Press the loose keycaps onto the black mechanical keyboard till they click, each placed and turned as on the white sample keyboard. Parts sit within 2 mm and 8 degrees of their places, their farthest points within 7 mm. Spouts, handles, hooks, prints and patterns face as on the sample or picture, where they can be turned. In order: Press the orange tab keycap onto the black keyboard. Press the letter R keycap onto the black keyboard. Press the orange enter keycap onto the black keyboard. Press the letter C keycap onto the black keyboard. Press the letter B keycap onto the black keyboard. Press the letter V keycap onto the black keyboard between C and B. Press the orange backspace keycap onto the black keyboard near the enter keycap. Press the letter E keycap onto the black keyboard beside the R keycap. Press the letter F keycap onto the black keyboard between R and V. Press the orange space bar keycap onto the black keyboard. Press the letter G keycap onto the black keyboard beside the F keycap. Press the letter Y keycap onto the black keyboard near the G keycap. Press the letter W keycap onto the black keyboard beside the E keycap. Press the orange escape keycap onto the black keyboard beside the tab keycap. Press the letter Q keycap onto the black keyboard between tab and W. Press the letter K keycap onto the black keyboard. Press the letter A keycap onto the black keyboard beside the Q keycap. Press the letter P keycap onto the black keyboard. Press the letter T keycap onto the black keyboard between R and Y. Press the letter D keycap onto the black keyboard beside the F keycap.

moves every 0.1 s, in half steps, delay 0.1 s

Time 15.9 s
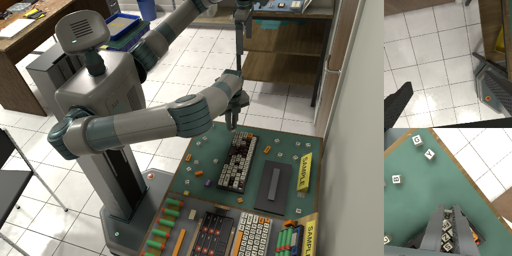C544 R512731477496599510593500538014e480636396 L536680553500600500462500407128e487648612

R538504391500412500500e493538442
R528512412500412498500e498534464
R519518439498424498500
R510522463498440498500
R504518481498464500500
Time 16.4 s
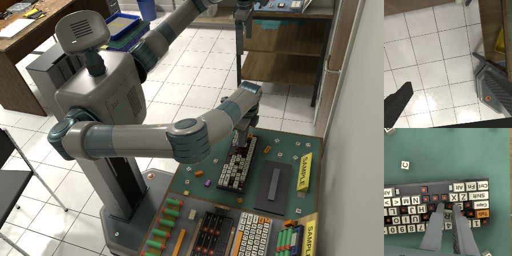C544 R521731454491599506549499587014e479643382 L536680553500600500462500407128e487648612

R499508492500482500500
hold
R498498500
hold
hold
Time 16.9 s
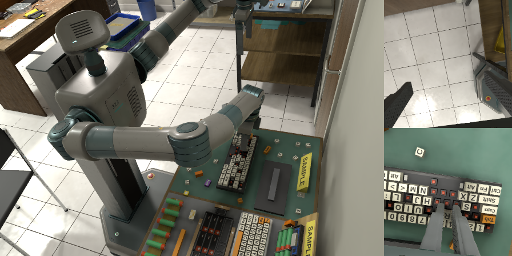C544 R522734451490599504534500594014e479646382 L536680553500600500462500407128e487648612

R498506500
R498514500
hold
R498506500500500498510
R498500500500500498508
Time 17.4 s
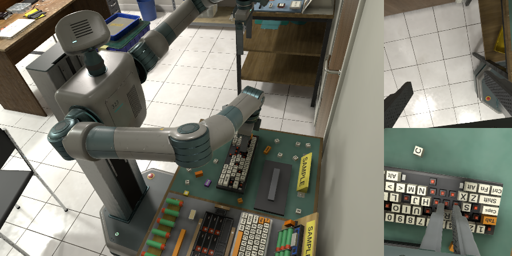C544 R522736452490599504534500594017e479647382 L536680553500600500462500407128e487648612

hold
R506492495497500488500
R511488493494500481500
R511486493494500481500
R506488495495500489486
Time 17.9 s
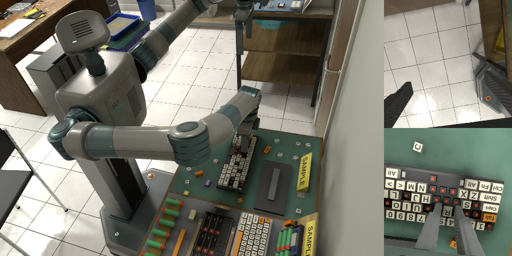C544 R523735451497600502534499594022e479645382 L536680553500600500462500407128e487648612

hold
R500500500
R498504498
R498506498
R496510498
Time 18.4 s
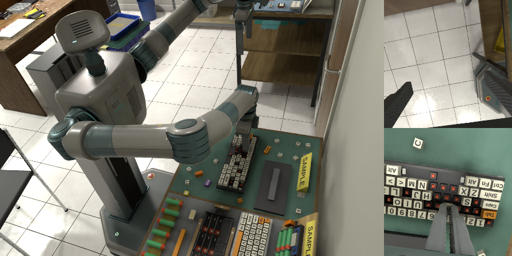C544 R524735451500600500534500594007e479643383 L536680553500600500462500407128e487648612

R498516500
R498528500
R498534500
R498536498
hold
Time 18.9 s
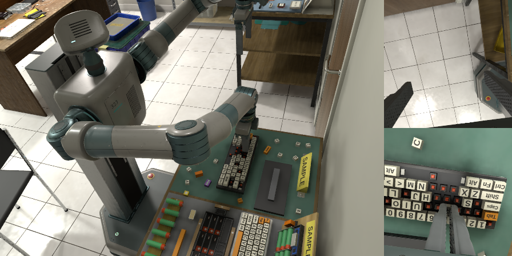C544 R524736451501600500534500594007e479644383 L535680553500600500462500407128e487648612

hold
hold
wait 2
R498510498
R502488500
R522478500
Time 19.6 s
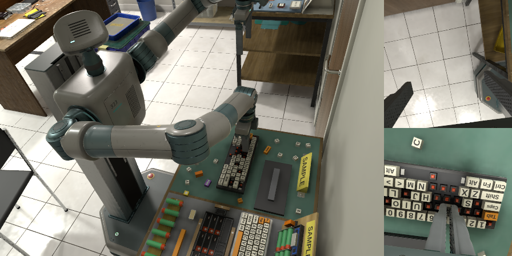C544 R524736451501600500534500594007e479644383 L535680553500600500462500407128e487648612

R548474501502502500540
R579478503500510496540
R599492503497518494537e522518566
R599514503495530491500
R585530500492536487500
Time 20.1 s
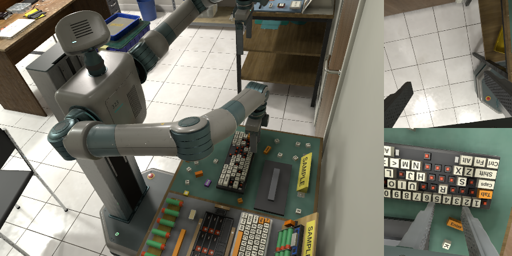C544 R536733451501600500538500592049e481646388 L536680553500600500462500407128e487648612

R554538498492536485500
R528536497494530487500
R510524497
hold
R500502500500504498500
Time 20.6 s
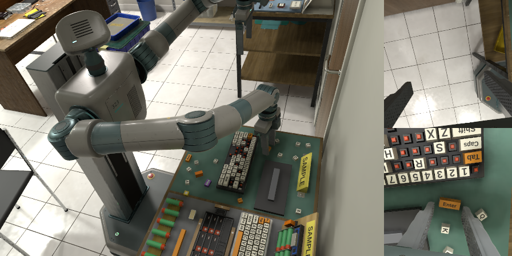C544 R547740451507600495557500582049e483649397 L536680553500600500462500407128e487648612

hold
hold
hold
R498504498
R498510498
